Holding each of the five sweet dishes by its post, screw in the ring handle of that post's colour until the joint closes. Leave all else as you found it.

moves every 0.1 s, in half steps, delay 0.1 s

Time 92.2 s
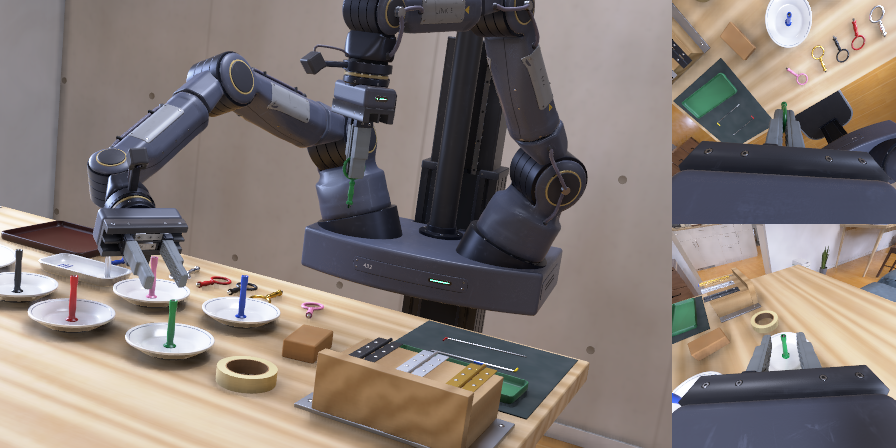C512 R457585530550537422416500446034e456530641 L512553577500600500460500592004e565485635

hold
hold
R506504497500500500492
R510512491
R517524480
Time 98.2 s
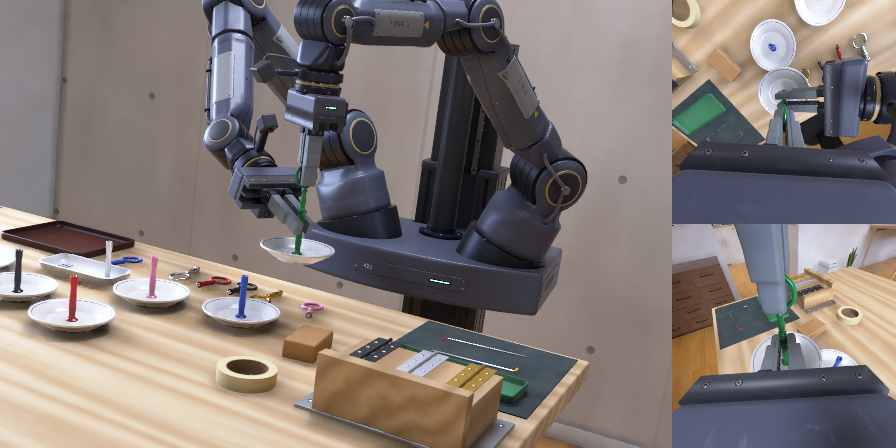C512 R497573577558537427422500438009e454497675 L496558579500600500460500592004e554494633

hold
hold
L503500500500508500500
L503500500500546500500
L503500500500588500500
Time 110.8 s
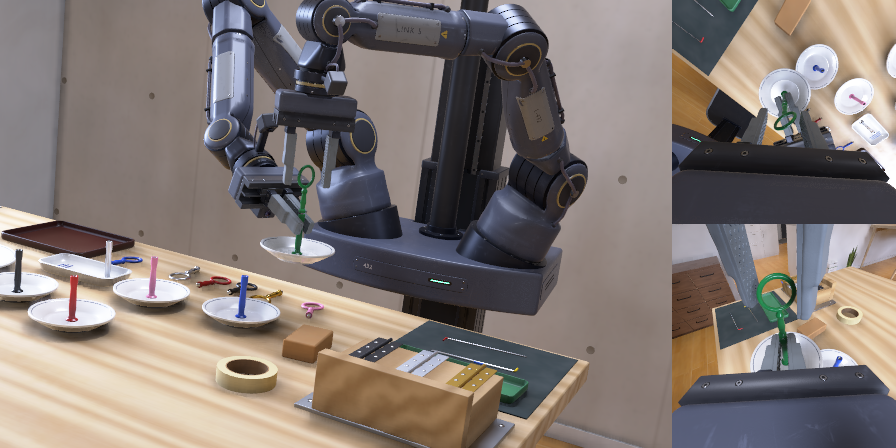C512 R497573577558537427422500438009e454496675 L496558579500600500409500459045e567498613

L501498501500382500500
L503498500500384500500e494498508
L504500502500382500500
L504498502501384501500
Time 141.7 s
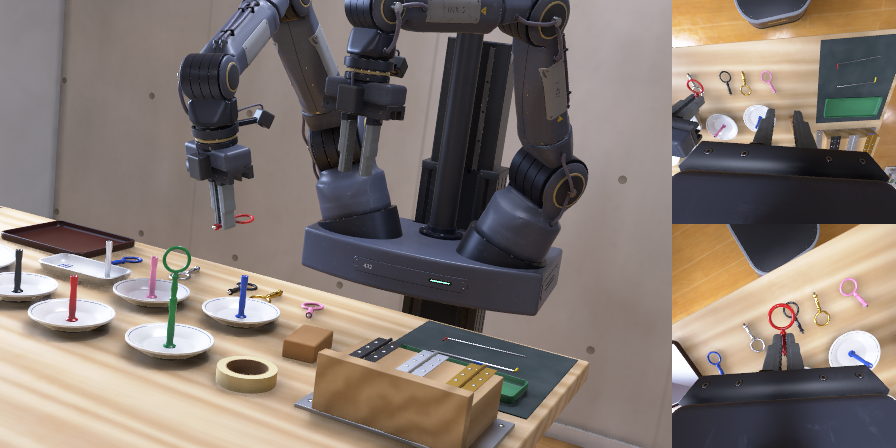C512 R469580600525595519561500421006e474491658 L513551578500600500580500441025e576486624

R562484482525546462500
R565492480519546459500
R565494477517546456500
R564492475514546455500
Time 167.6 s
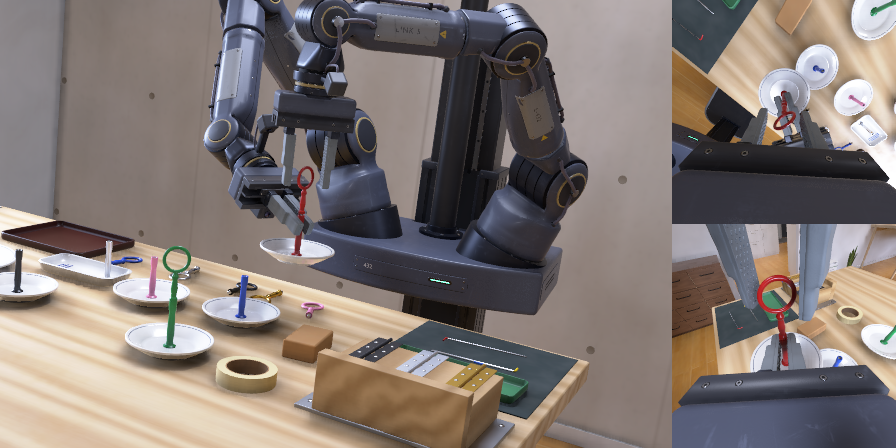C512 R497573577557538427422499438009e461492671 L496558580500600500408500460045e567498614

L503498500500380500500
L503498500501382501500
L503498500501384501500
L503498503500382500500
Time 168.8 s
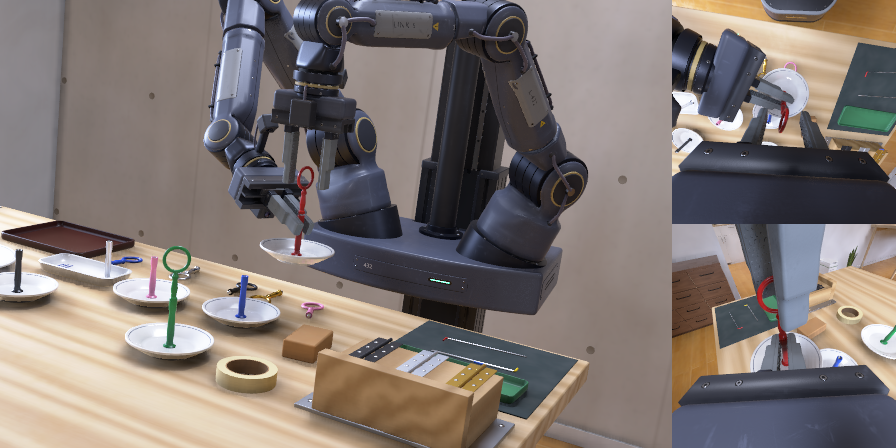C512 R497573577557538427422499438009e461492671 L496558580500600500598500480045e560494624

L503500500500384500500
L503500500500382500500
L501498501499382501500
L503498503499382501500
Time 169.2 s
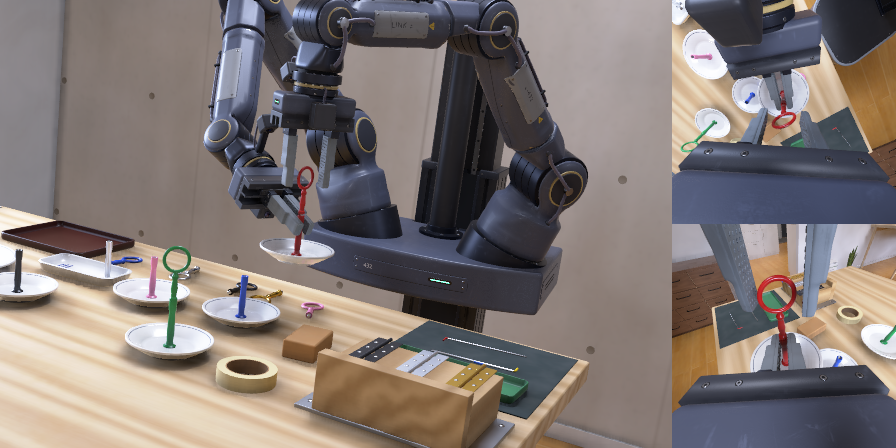C512 R497574577557538427422499438009e461492671 L496558579500600500587500549045e558494627

L503498503500382500500
L503498500501382501500
L503498500501382501460
L504498502500382500460
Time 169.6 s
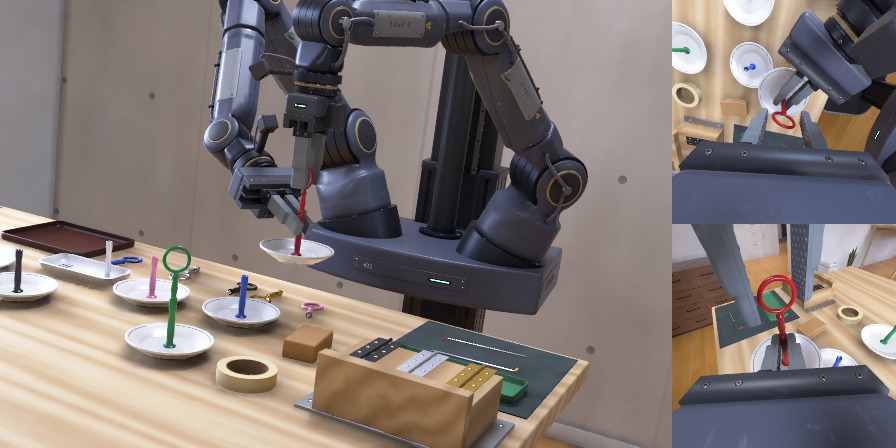C512 R497574577557538427422499438009e461492671 L496558579500600500522500598045e555494631

L503498503500390500460
L501498501499428501500
hold
L503498500500496500465
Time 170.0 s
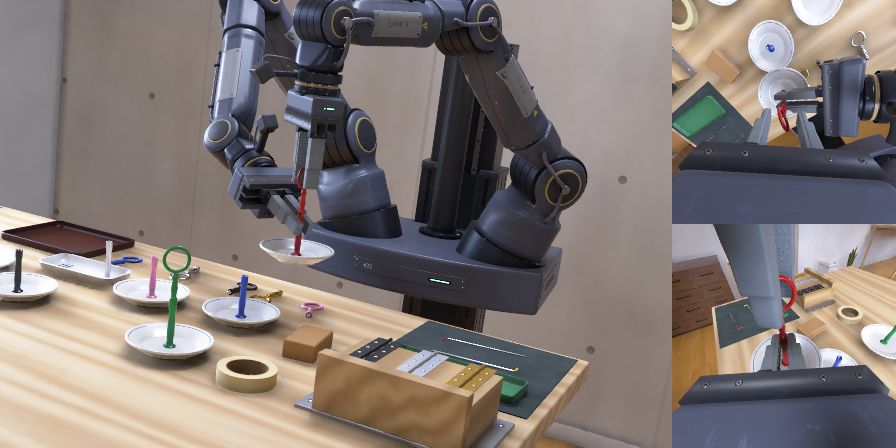C512 R497573577557538427422499438009e461492671 L495558580500600500460500592021e553494634

hold
hold
hold
hold
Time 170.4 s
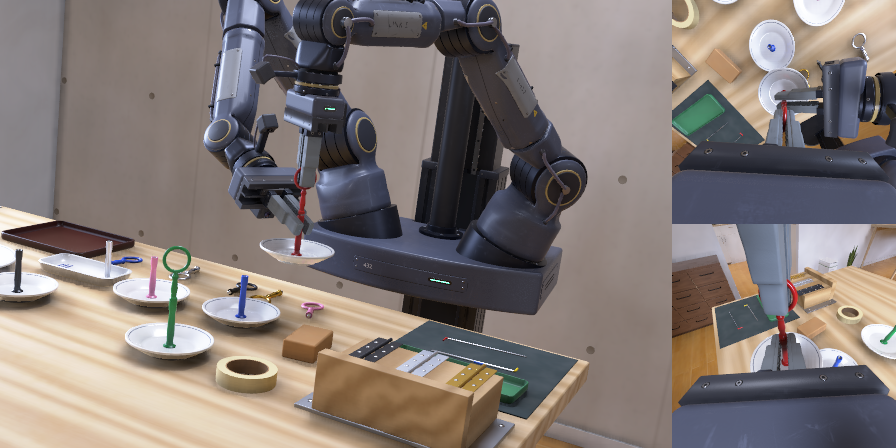C512 R497573577557538427422499438009e461492671 L495558580500600500460500592004e553494634

hold
L504500502500546500500
L504500502500592500500
L504500502500614500500
L503498500500616500500
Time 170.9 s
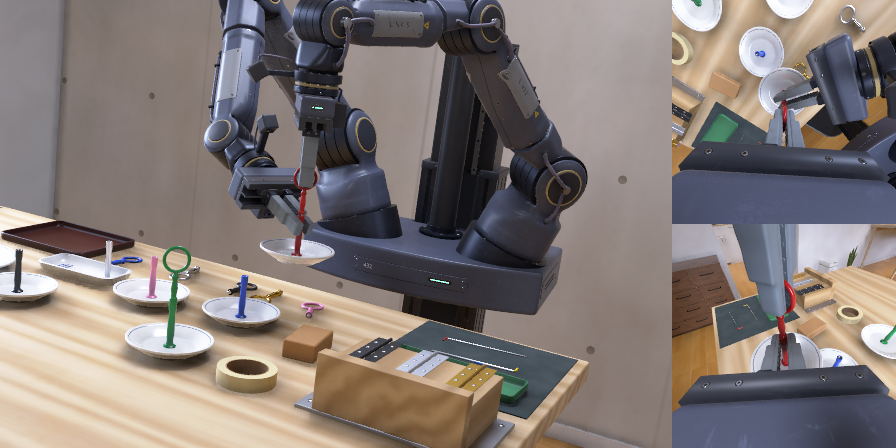C512 R497574577557538427422499438009e461492671 L496558580500600500510500599004e555494632

L503498500500618500500
L504500502500618500500
L503500503500618500500
L503500503500616500500
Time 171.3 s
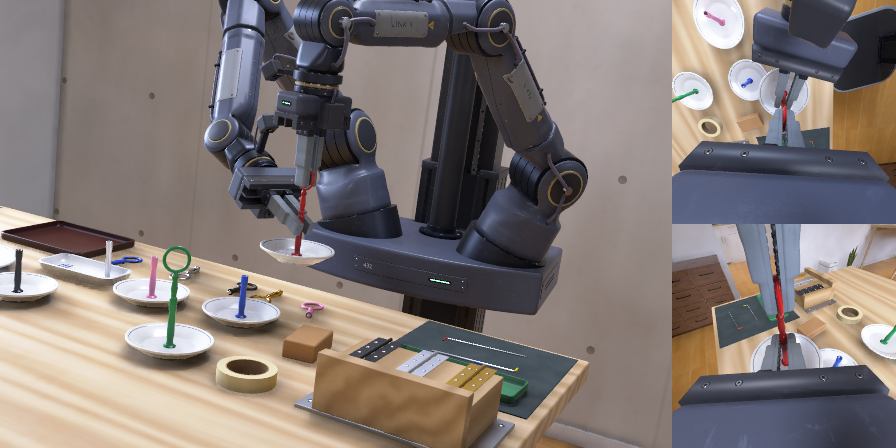C512 R497574577557538427422499438009e461492671 L496558579500600500581500559004e558493628

L503498503500618500500
L504500502500618500500
L504500502500616500500
L504500502501616499500
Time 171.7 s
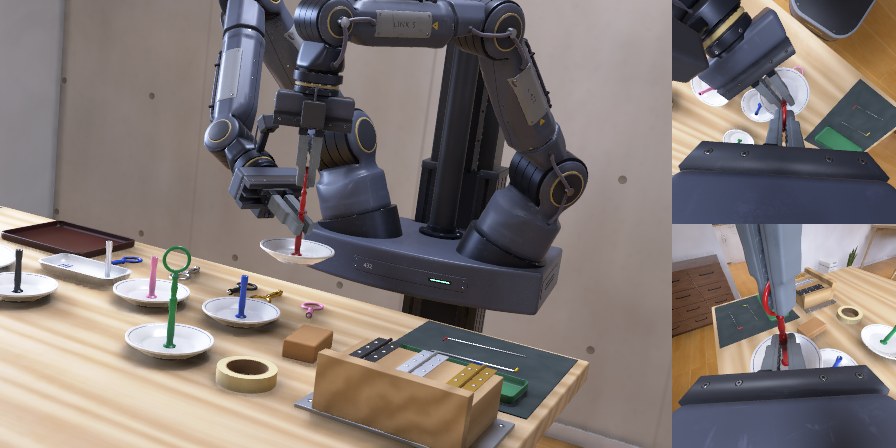C512 R497574577557538427422499438009e461492671 L496558579499600500598501479004e561494624

L503500503500616497500
L503500503499618499500
L504500502500616500500
L504500502501614499500
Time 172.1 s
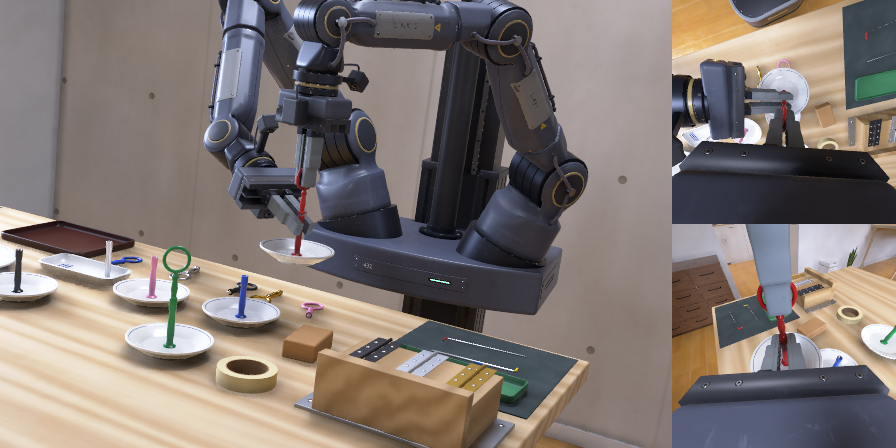C512 R497574577557538427422499438009e461492671 L495558580500600499560500420004e562494621

L504500502501618499500
L503500503499616499500
L504500502499618499500
L504500502500618500500
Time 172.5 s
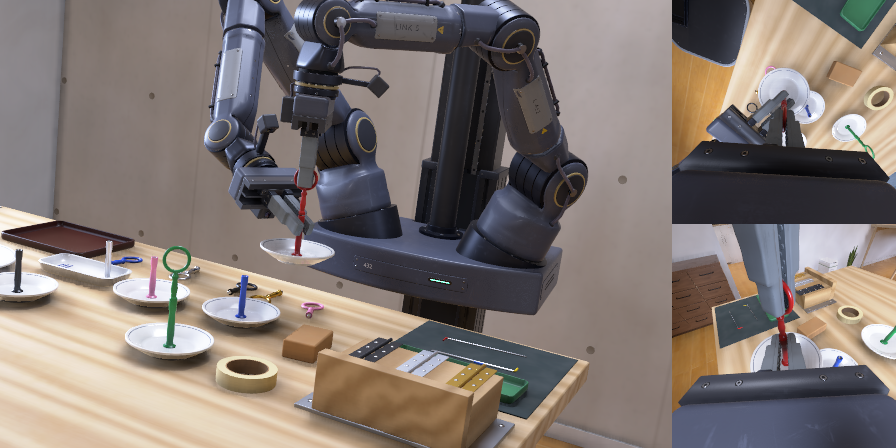C512 R497574577557538427422499438009e461492671 L495558580500600499481499402004e565496618

L503500500501616499500
L504500502499616499500
L503500503499616499500
L504500502500614500500
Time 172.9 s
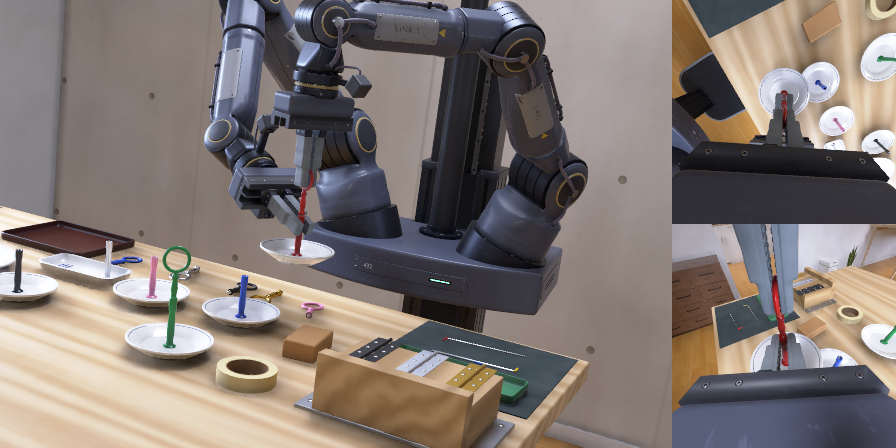C512 R497574577557538427422499438009e461492671 L496558580500600499409500458004e567498614

L503500500501614499500
L503500500500618500500
L504500502500618500500
L504500502500610500540
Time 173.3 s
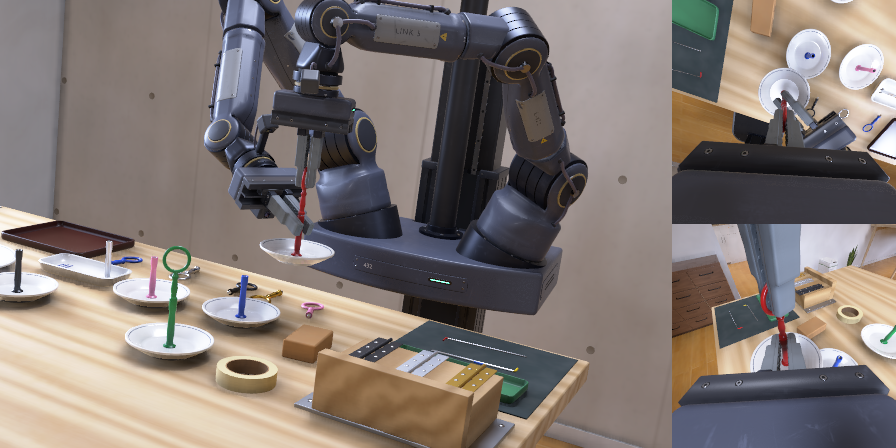C512 R497574577557538427422499438009e461492671 L496558579500600500404500528004e568500611

L503500503500572500540
L501500501500534500540
L501500501500508500540
L501498501500500500537
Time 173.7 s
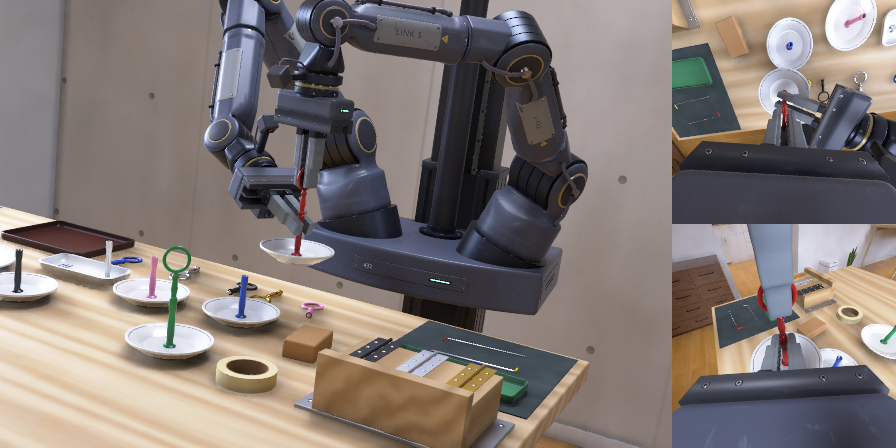C512 R497573577557538427422499438009e461492671 L496558579500600500425500567015e569501609

hold
L503498503
hold
hold
hold
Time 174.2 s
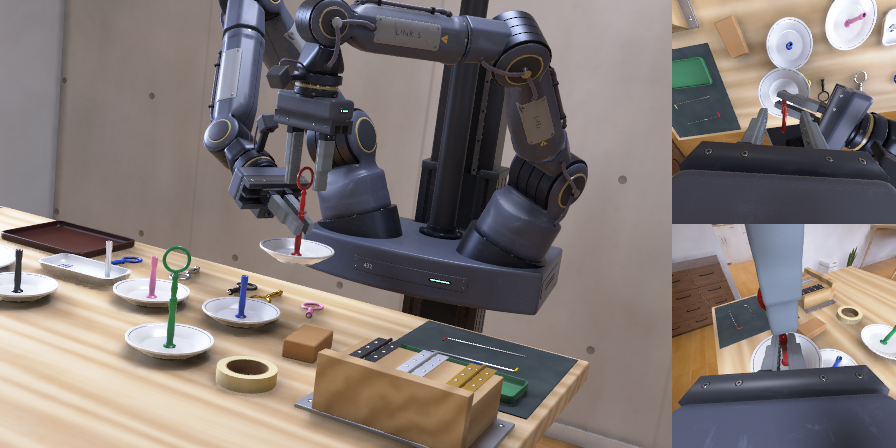C512 R497573577557538427422499438009e461492671 L496558580500600500425500566045e569501609

L503498500500454500500
L503498500500408500500
L501498501500384500500
L501498501500382500500
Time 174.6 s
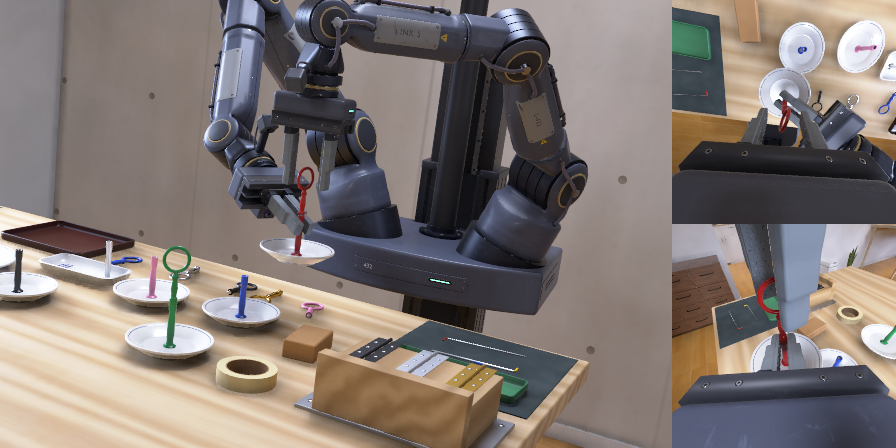C512 R497573577557538427422499438009e461492671 L496558579500600500402500521045e568500611

L503498503500380500500
L503498503499382501500
L504498502499384501500
L503498500501386501500
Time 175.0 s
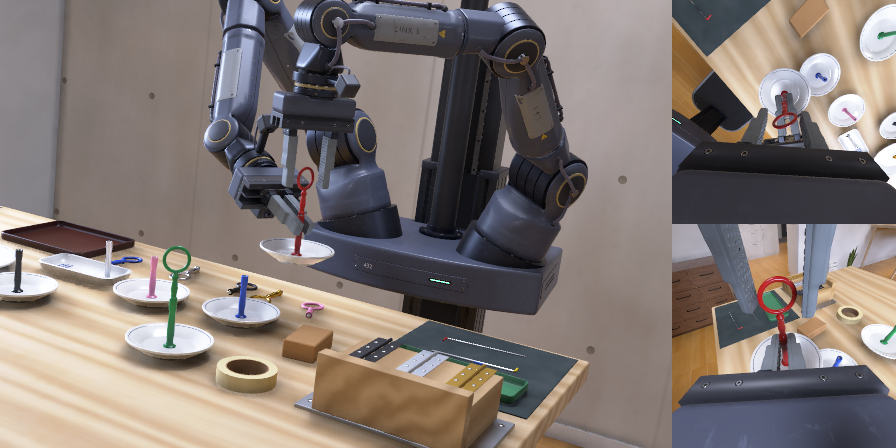C512 R497574577557538427422499438009e461492671 L496558580500600499414500450045e567498614

L503498500501382501500
L501498501500382500500
L503498503500382500500
L501498501500386500500
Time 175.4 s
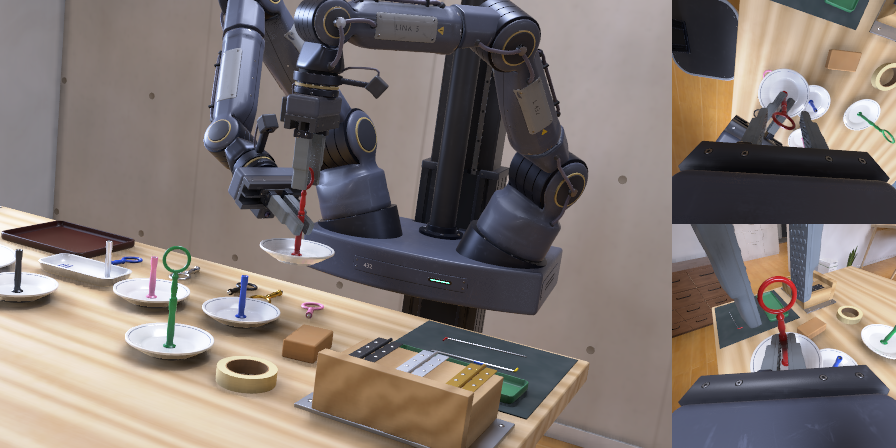C512 R497573577557538427422499438009e461492671 L496558580500600500489500401045e564496618

L503498500500382500500
L501498501500382500500
L503500503500384503500
L503500503500382503500
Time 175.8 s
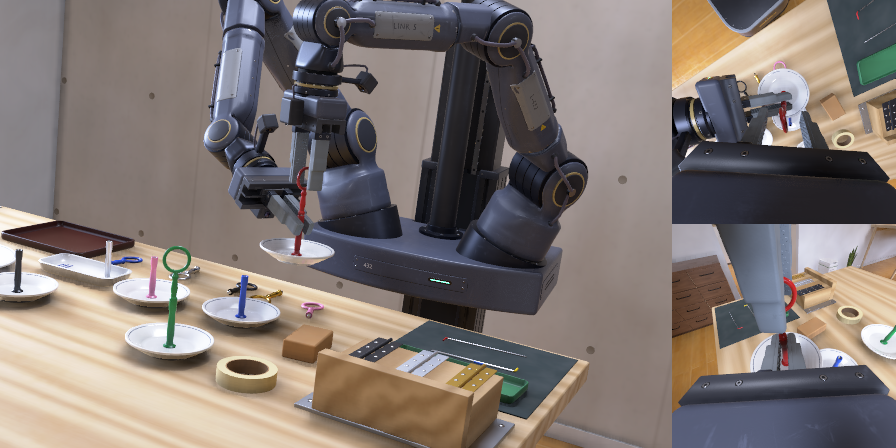C512 R497574577557538427422499438009e461492671 L495558580500600500567500426045e562494622

L504498502500384500500
L503498500500384500500
L503498500500382500500
L503498500501382501500
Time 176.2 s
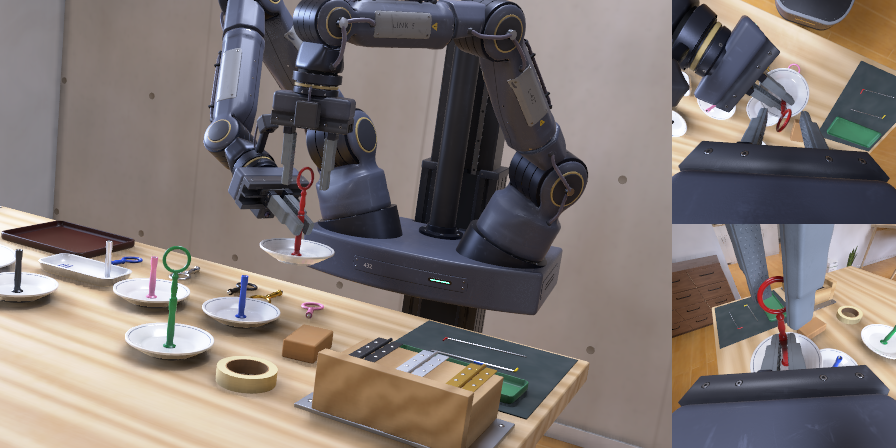C512 R497574577557538427422499438009e461492671 L496558579500600500600500500045e560494625

L501498501501384501500
L503498503500382500500
L503498503500382500500
L503498503499382501500
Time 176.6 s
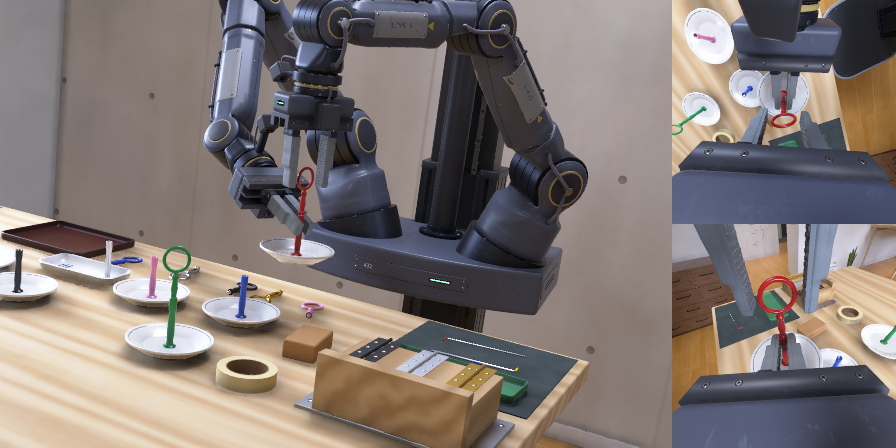C512 R497574577557538427422499438009e461492671 L496558580500600500574500567045e557494628

L503498500499384501500
L503498500500384500460
L503500500501384501460
L501500501501392501460
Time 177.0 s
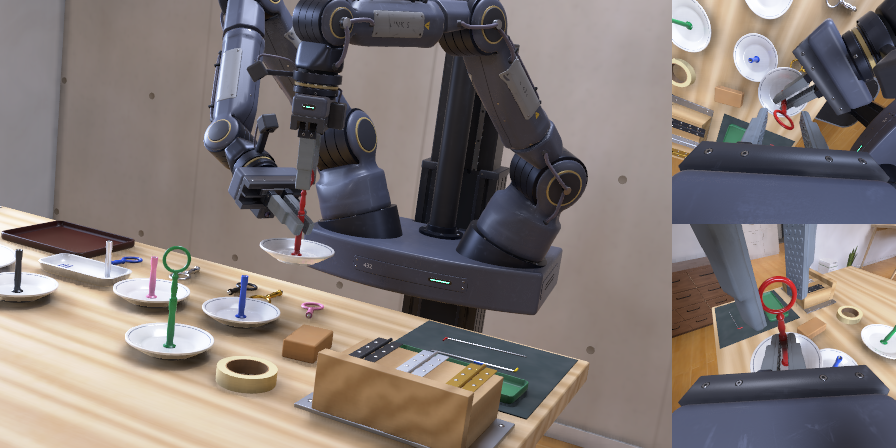C512 R497573577557538427422499438009e461492671 L496558579500600500501500600045e554494632

L504498502499428501500
hold
L504498502500496500469
hold
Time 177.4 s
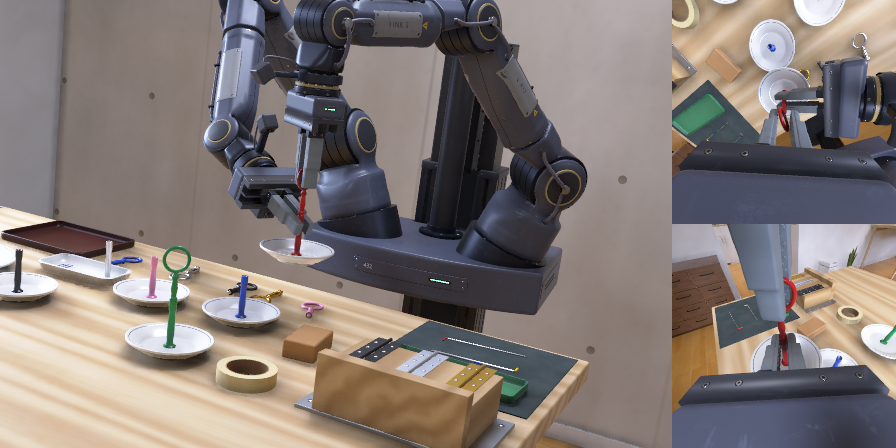C512 R497573577557538427422499438009e461492671 L496558580500600500460500592010e553494634

hold
hold
L501498501500546500500
R503496503500498500500 L501498501500592500500
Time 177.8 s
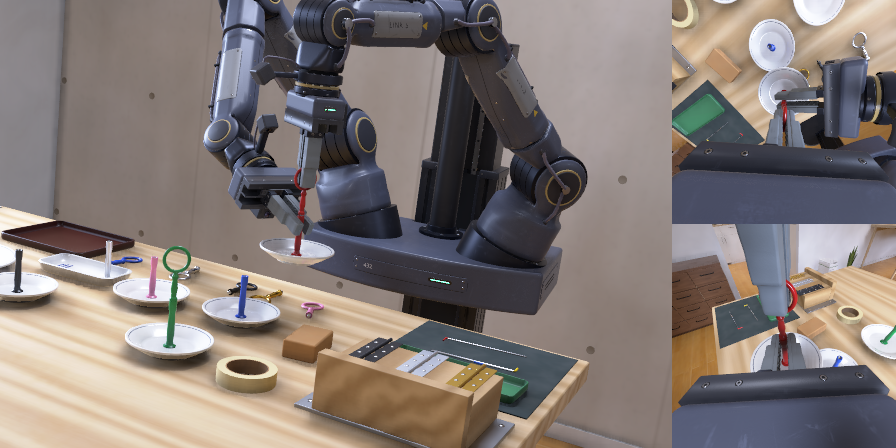C512 R497574577557538427422499438009e461492671 L496558580500600500470500595004e553494633

R504498502500496500500 L503498500500616500500
R504498502499492501500 L503500500500616500500
R504498502499490501500 L503500500500616500500
R504496502499488501500 L503498503500616500500
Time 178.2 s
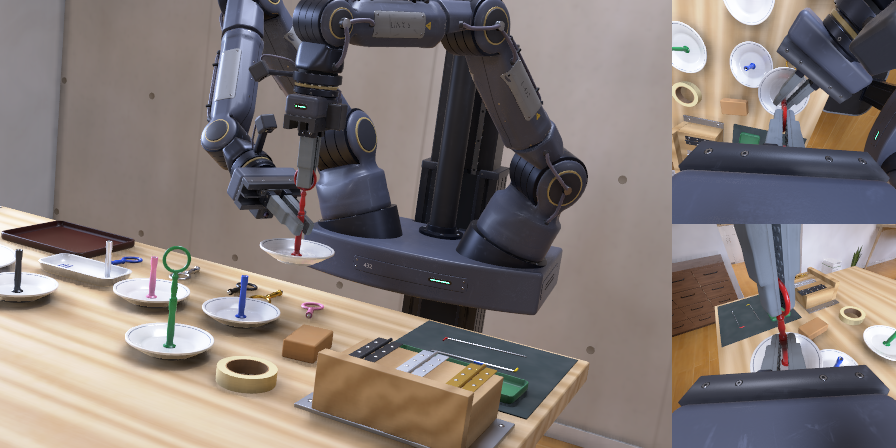C512 R497574577561538430425499434009e461493670 L496558579500600500550500587004e556494630

R504496502500488500500 L503498503500616500500
R504498502500486500500 L503500503500618500500
R503498500500486500500 L503500503500618500500
R503498500500486500500 L503500500500618500500
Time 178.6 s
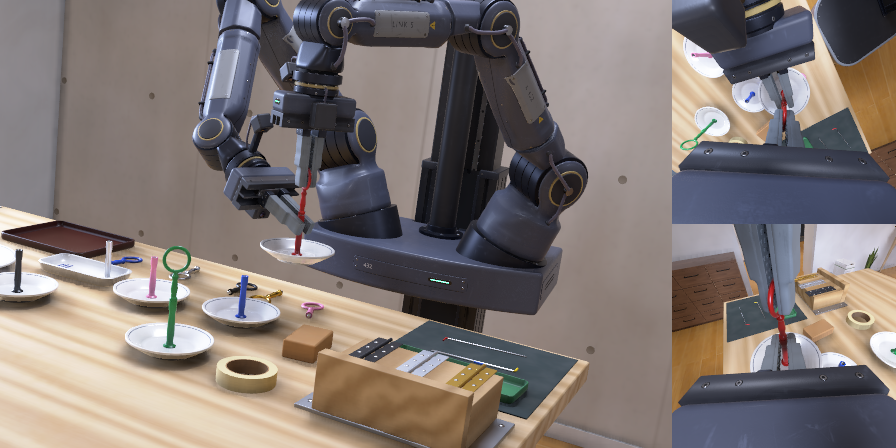C512 R498574577566537435431499428009e461494669 L496558579500600499595500532004e558493627

R503496500501486501500 L503500503501618499500
R503498503501486501500 L503500503501616499500
R501498501500486500500 L503500503501618499500
R501498501500488500500 L504500502501618499500
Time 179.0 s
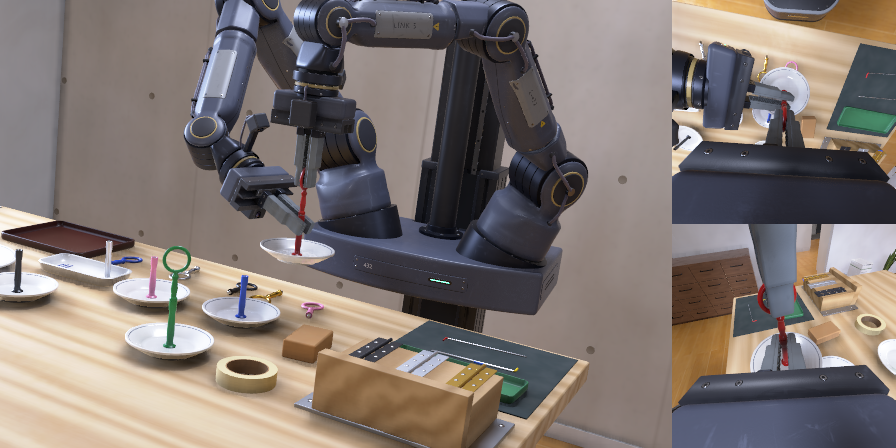C512 R498574578573538444439499421009e461495666 L495558579500600499582500442004e562494622

R503496500500488500500 L504500502501618499500
R504496502500486500500 L504498502500616500500
R503498503499486499500 L505500503499616499500
R501498501499486499500 L504500502499620499500
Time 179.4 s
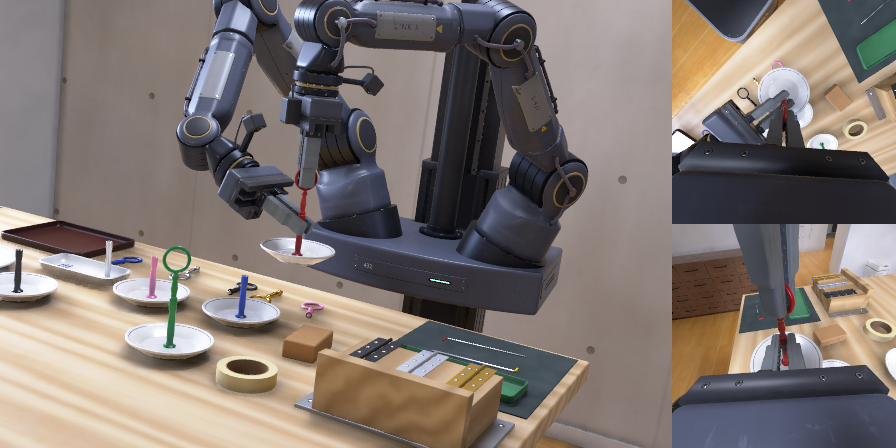C512 R498573578578538451447499415009e460497663 L495558580499600499512499401004e564495619

R501498501500486500500 L504500502501616499500
R500498503500486500500 L504500502501614499500
R500498503500486500500 L504500502500616500500
R501498504500486500500 L504500502499618499500
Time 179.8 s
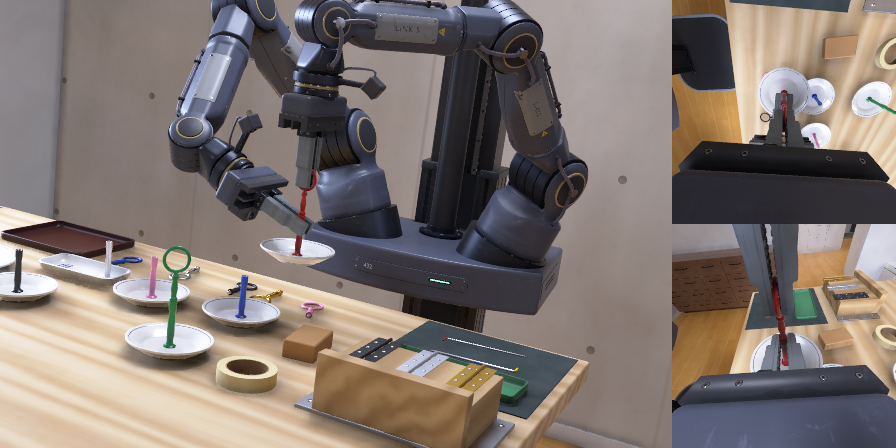C512 R498574578582538458455499411009e460499661 L495558580499600500443500418004e566497616

R503498503500488500500 L504500502499618499500
R503496503500488500500 L503500500499616499500
R503496503500490500500 L503498500499618499500
R503496503500492500500 L503498500499616499500
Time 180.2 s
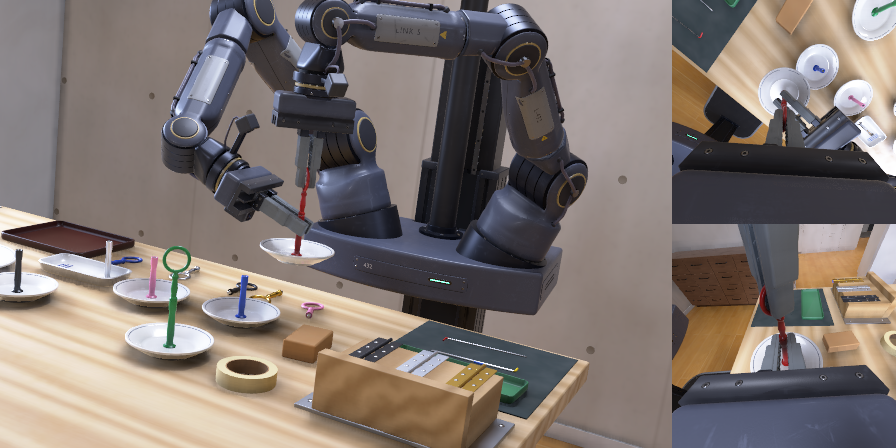C512 R498574578586538467464500407009e460502658 L495558580500600500400500497004e568499612

R503498503500494500500 L503500500500618500500
L503500500500610500540
L503500500500574500540
L503498500500532500540
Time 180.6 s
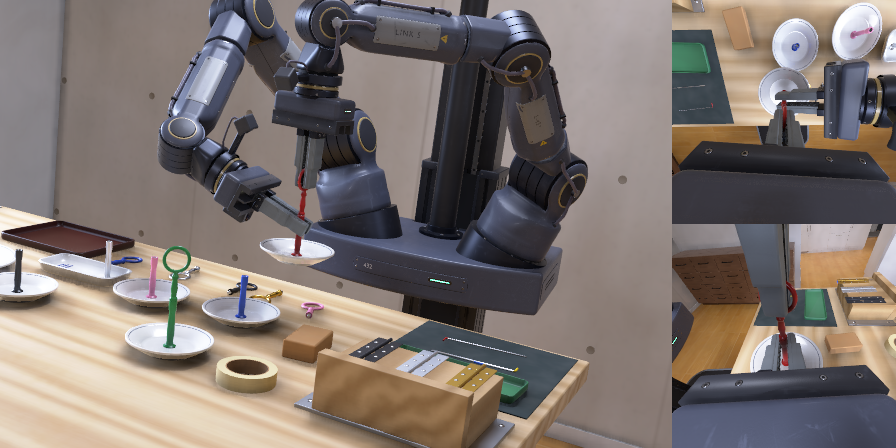C512 R498574578587538469466500406009e460502657 L496559580500600500421500561004e568501609

L501498501500508500540
hold
hold
hold
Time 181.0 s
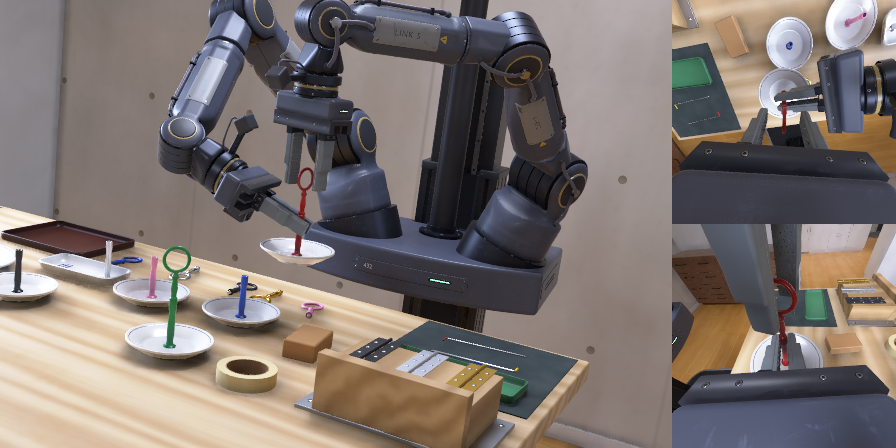C512 R498574578587538469466500406009e460502657 L496558579500600500425500566045e568501609

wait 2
L504498502499454501500
L504498502499408501500
L503498503500384500500
L501500501500382500500
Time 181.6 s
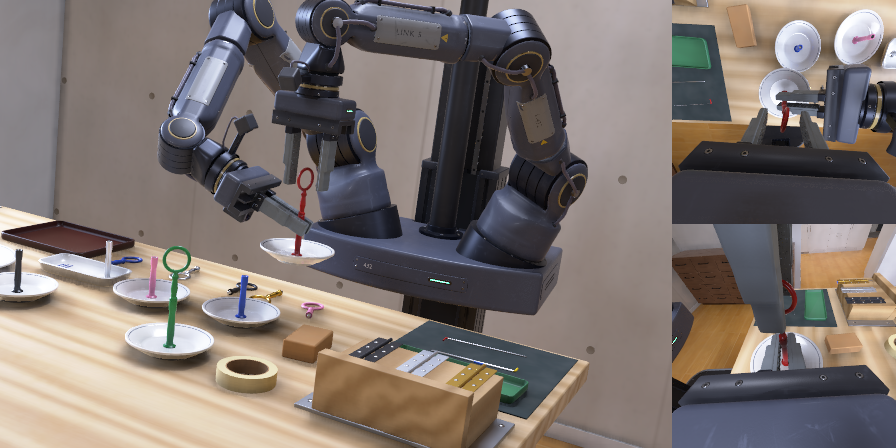C512 R498574578587538469466500406009e460502657 L496558579500600500409500541045e568500610

L501498501500384500500
L501498501501382501500
L503498500501384501500
L503498500500382500500
